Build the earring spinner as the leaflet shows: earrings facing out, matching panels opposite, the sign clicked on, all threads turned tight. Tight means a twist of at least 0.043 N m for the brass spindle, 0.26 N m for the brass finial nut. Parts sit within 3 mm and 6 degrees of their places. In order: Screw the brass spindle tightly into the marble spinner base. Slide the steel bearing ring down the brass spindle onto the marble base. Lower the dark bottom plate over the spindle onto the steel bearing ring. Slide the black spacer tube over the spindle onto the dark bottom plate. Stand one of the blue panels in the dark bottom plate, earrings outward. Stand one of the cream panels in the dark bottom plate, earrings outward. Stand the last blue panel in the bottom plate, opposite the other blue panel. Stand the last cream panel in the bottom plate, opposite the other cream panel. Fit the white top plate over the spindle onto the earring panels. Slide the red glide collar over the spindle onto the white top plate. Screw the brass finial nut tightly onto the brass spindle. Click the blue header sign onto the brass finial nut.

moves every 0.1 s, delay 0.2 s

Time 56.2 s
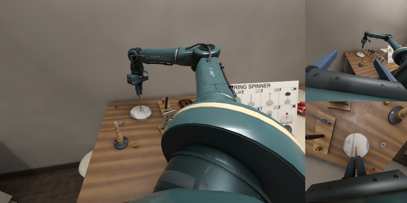C535 R478581383500600500427500431007e545523350 L395519245532514594595503467110e395582175 E445535

R500500500501552500500
R500500500501552500500
R500500500500552500500e499499500
R500500500500553500500
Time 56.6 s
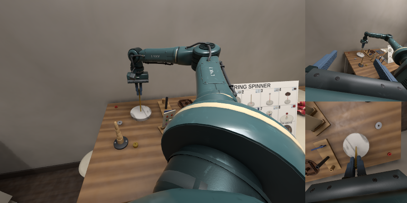C535 R478581383500600500400500499007e545523350 L395518245532514594595503467110e395582175 E445535

R500500500500553500500
R499500500500552500500
R499500500500552500500e499498500
R500500500500553500500
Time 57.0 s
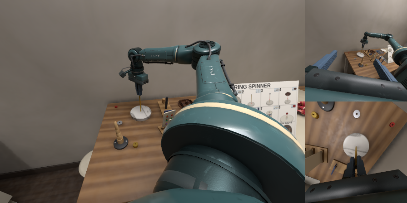C535 R478580384500600500429500571007e545521349 L395518245532514594595503467110e395582175 E445535

R500500500500553500500
R500500500500552500500
R500500500500552500500e500498499
R499500500500553500500
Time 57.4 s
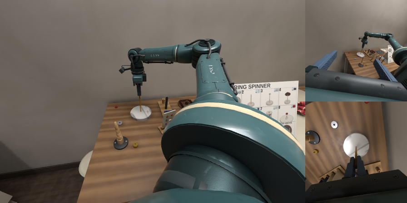C535 R478581384500600500501500600007e545520349 L395519245532514594595503467110e395582175 E445535

R499500500500553500500
R500500500500552500500
R500500500500552500500e499497499
R500500500500553500500
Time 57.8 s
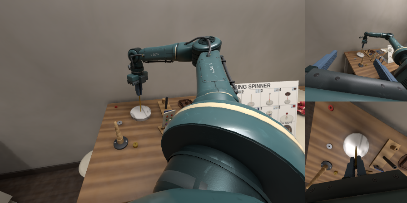C535 R478581384500600500572501569007e544518348 L395518245532514594595503467110e395582175 E445535

R500500500500553500500
R499501500500552499500e499495498
R499501500500552500500
R500501500500553500500
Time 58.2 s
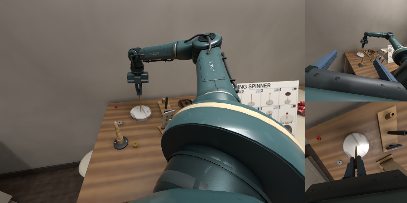C535 R478580384500600500600500497007e544516348 L395518245532514594595503467110e395581175 E445535

R500501499500553500500
R500501500500553500500
R500501500500549500500e497495498
R500501500500531499500
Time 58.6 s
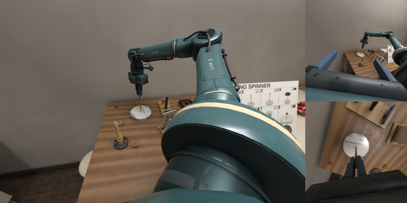C535 R478581383499600500568500427007e543513347 L395519245532514594595503467110e395582175 E445535

hold
R500501500500502500500
hold
hold
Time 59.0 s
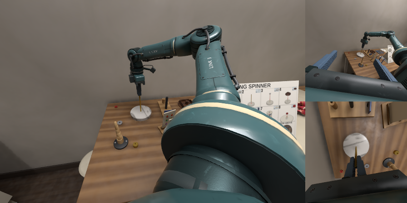C535 R478580383500600500537500407007e541511346 L395518245532514594594503467110e395581175 E445535

R500500500500500500516
hold
hold
R500500500
hold
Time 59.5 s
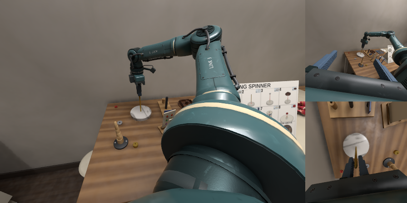C535 R478581383500600500536500407019e541511346 L395518245532514594595503467110e395581175 E445535

hold
R500497500
R500493500
R500487500
R500481500
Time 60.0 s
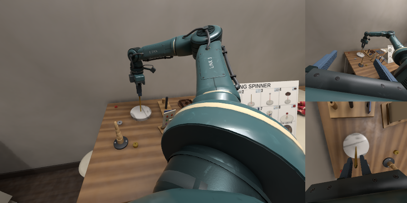C535 R478580383500600500536500407023e542511346 L395518245532514594595503467110e395581175 E445535

R500475500
R500469500
R500464501
R500460501e497490495
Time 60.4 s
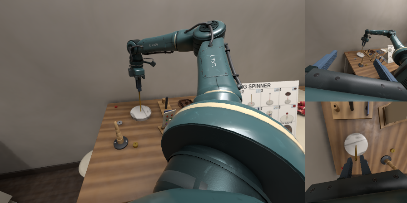C535 R478570383500600500537500407023e542508345 L395518245532514594595503467110e395581175 E445535

R500455500e495488494
R500453500e492485493
R500457500e491486493
R500464500
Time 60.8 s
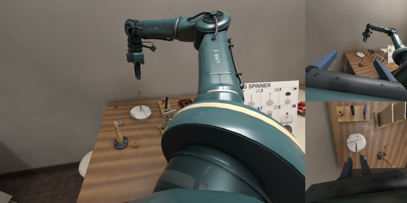C535 R478552383500600500537500407023e541503342 L395518245532514594595503467110e395581175 E445535

R500475500
R500484500
R500493501
hold
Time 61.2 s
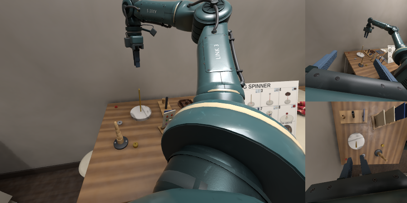C535 R478537383500600500537500407023e537498339 L395518245532514594595503467110e395582175 E445535

R500501500
hold
hold
B500501498
B501501494
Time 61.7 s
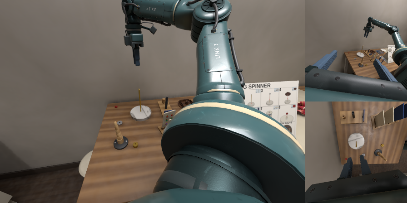C535 R478537383500600500537500407023e537497339 L395518245532514594595503467110e395582175 E445535

B501502490
B501503488
B501504486
B502504485
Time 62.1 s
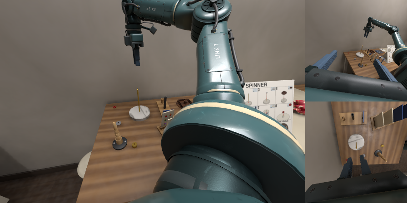C535 R478537383500600500537500407023e536497339 L395518245532514594595503467110e395582175 E445535

B502503485
B501502487
B499497512
B498493527
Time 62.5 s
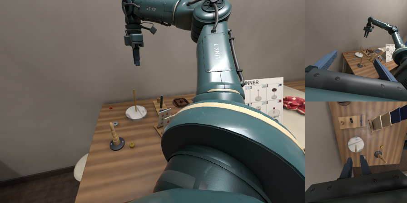C535 R478537383500600500537500407023e537498339 L395519245532514594594503467110e395582175 E445535

B498495521
hold
hold
hold
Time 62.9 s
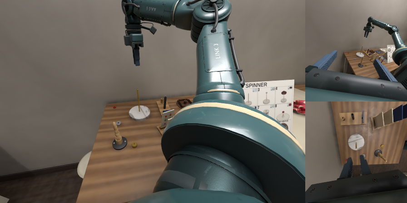C535 R478537383500600500537500407023e536497339 L395518245532514594595503468110e395582175 E445535

hold
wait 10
B500500501
B500499504
B499498507
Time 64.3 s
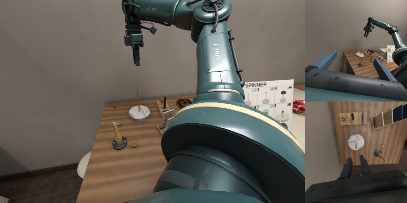C535 R478537383500600500537500407023e537497339 L395518245532514594595503467110e395582175 E445535

B499498508
B499499507
B500501498 E505504
E526522
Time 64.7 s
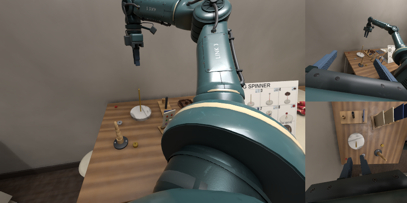C535 R478537383500600500537500407023e537498339 L395518245532514594595503467110e395582176 E445535

E558549
E590577
E611594
E614597
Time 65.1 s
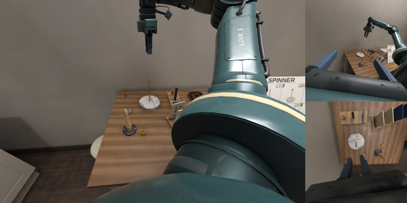C542 R500534386500600500523500403023e552495333 L399516261545514588589503454110e389579192 E454541

E599584
E567557
hold
hold
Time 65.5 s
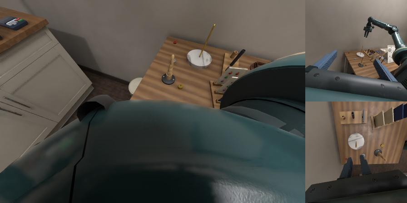C564 R570526374500600500478500403023e593487304 L424508308579514559559503420110e384571250 E480564

hold
hold
hold
hold
hold
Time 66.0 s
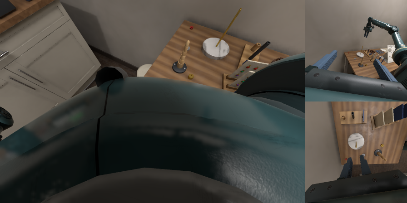C568 R582525369500600500470500405023e599486298 L430507315584514553553503415110e386570260 E485568

B497503500
B490510500
B482519500
B476524500
B476524500
